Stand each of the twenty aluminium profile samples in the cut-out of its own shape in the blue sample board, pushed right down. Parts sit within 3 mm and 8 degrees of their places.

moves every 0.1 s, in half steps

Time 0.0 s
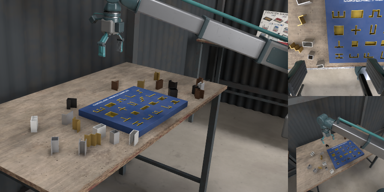C521 R474585575500600500554500584096e498536575

R500500500500500500487
R500508494
R497522484500502500475
R493550462
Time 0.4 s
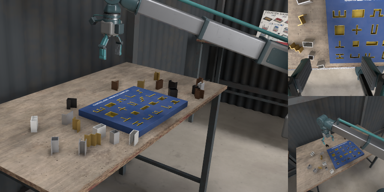C521 R474588573500600500555500584077e498537574

R490582438500504500475
R487610418500506500500
R485624407500510500500
R484630403500510500500
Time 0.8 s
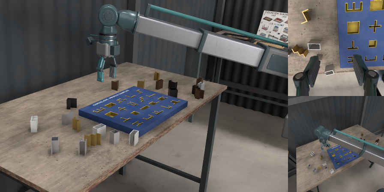C521 R471607559500600500558500581058e496552563

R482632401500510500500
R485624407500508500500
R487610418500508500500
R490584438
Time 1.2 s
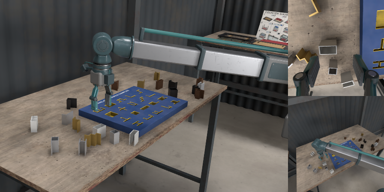C521 R469628543501600501562499578058e493572548

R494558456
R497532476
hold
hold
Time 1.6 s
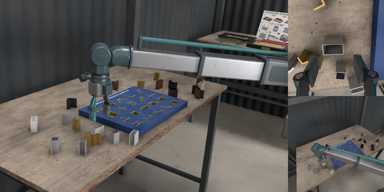C521 R468634539500600501563499578058e493579543

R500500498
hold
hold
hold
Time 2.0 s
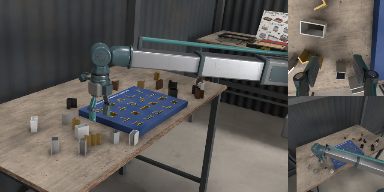C521 R468634538500600500563499578058e493579542

R488500500500504502500
R476500501498508502500
R458500500498516500500
R448500498500520500500
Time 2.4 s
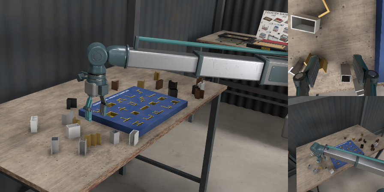C521 R465634538500600500566500575058e490579543

R450500498500518500500
R464500499500512500500
R480498501
R492498500500504500500
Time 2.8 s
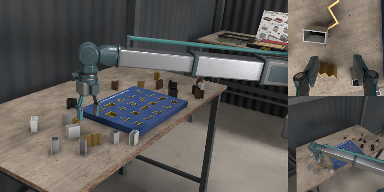C521 R458634538500600500572500569058e482579542

hold
hold
hold
R488500498500504500500
R472500497500508500500
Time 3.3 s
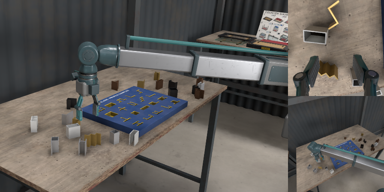C521 R457633538500600500573500568058e482579542

R450502496500516500500
R436502496500524500500
R440502498500522500500
R456500498500516500500
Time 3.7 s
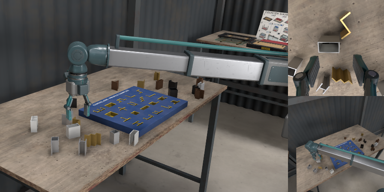C521 R447634537500600500581500559058e472579541

R476500499
hold
hold
hold
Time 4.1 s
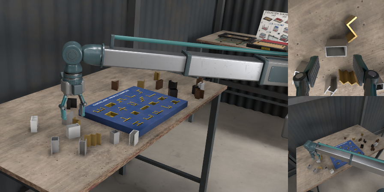C521 R444634537500600500583500556058e469579541

R500512500
R500528500
R500548502502500500500
R500562502502502500500
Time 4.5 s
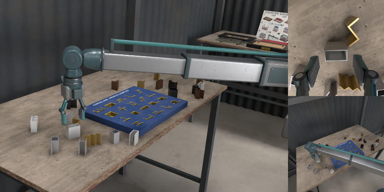C521 R444639537500600500583500556058e469582541

R500556500
R500540500
R500522500
R500512500
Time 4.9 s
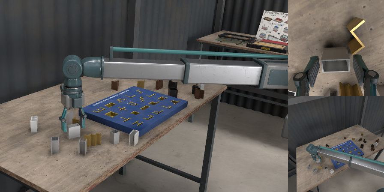C521 R444646537500600501583500556058e469590541

hold
hold
R500500500500500500460
R500500500500500500460
R500500500500500500460
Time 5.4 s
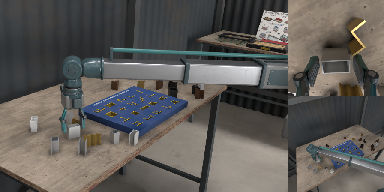C521 R444647537500600501583500556057e469590541

R500500500500500500460
R500500500500500500460
R500500500500500500490
R500500500500500500490
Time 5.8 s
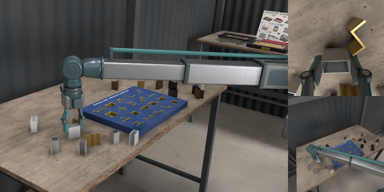C521 R444647537500600501583500556044e469590541

R500500500500500500490
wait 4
R500484500
R500462500
R500424500
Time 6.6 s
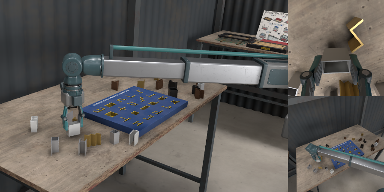C521 R444643537500600501583500556044e469588541

R502396506
R515388531500496500500
R530400565500492500500
R548434602500484500500
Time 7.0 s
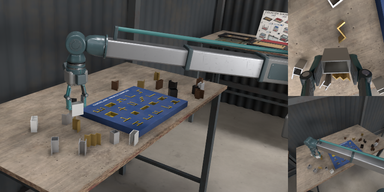C521 R447624544500600501581500558044e471572545

R559468626500478500500
R565490642500472500500
R567500646500470500500
R567504648500470500500
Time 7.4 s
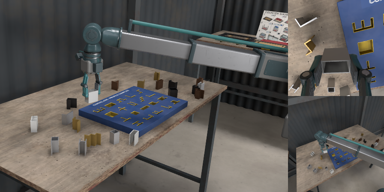C521 R459622569499600500571500571044e482568567

R567510646500470500500
R565524642502474500500
R561540634502478500500
R550558608502484500500
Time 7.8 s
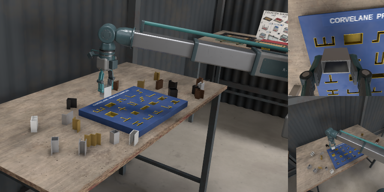C521 R469626591499600500560500580044e494572589

R535568579500488500500
R520562543
R509548520
R502526506
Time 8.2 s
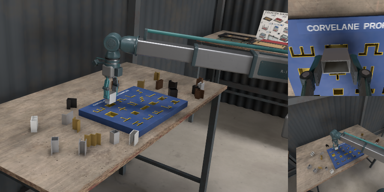C521 R473637601499600500555500583044e499581599

hold
hold
hold
R502506498500500498500
R502512498
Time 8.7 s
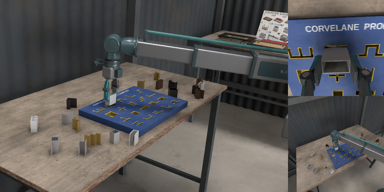C521 R473638602499600500555500583044e499583599

R502522498
R500528500
R500530500
R500524500
